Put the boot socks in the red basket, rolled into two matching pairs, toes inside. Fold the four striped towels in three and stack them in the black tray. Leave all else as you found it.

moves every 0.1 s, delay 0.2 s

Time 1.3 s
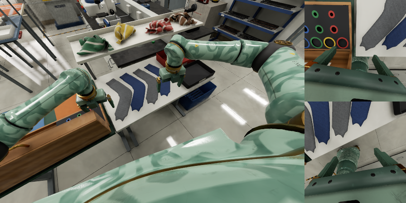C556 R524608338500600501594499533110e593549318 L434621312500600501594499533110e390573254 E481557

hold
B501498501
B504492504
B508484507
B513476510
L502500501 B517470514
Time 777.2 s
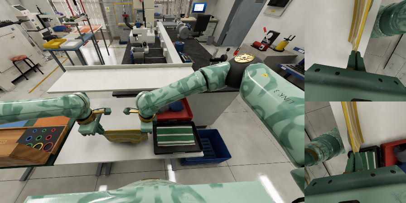C547 R493622307492600500495500600003e564539309 L438621304508600501505500400003e375546267 E497548

R518480501 L518479501
R521481501 L520482501500500499500
R522482500 L521483501
R522482500500499500500 L521482500
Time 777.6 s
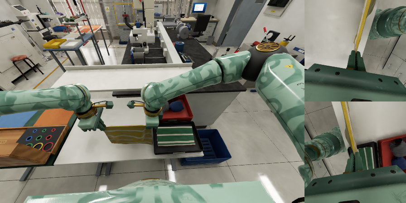C547 R500613307491600500496500600003e573533307 L445612304509600501505500400003e377542271 E497548

R521483500 L521482500
R520484500499500501500 L520483500
R513489500 L512489500
R505496500500500500500 L504496500
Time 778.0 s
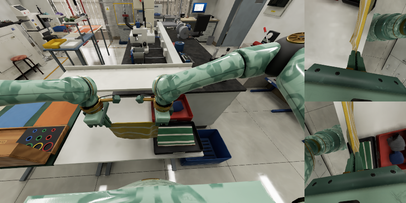C547 R508607307490600500495499600003e580529305 L453606305509600501505500400003e381539276 E497548

L499500500500500499500
hold
hold
hold
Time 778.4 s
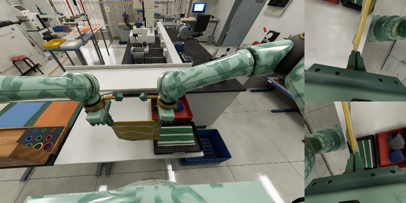C547 R510605307490599500495500600003e585527304 L455604305510599501505500400003e383537278 E497548

hold
R510495499 L509495499
R519491499 L519491499
R526492498 L527491498
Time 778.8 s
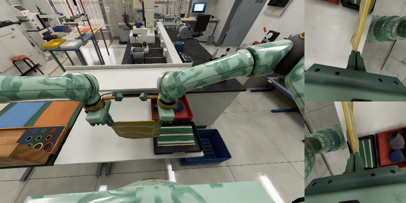C547 R511605307490599500495500600003e584527304 L455604305510599500505500400003e383537278 E497548

R528495497 L528495497
R528497497 L527498497
R527499497 L527498497e522494517
R527500497 L528498497e523492516
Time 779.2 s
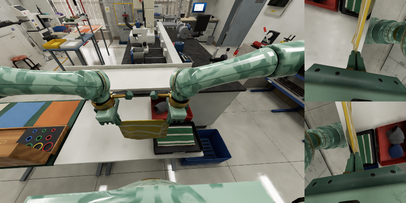C547 R521602306489599500495500600003e594526300 L465601304510600500505500400003e390535284 E497548

R528499496 L528499496
R528499496 L528499496
R528500496 L527500496
R527499498 L527499497
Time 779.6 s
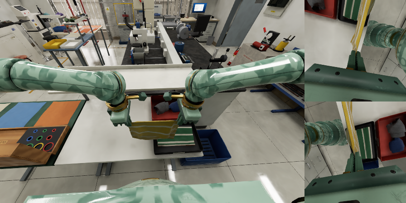C547 R533603305489599500495500600003e605527294 L477602303510600500505500400003e400533292 E497548

R526499497 L527499497
R525499497 L525499496
R523499496 L523500496
R521500497 L521500497
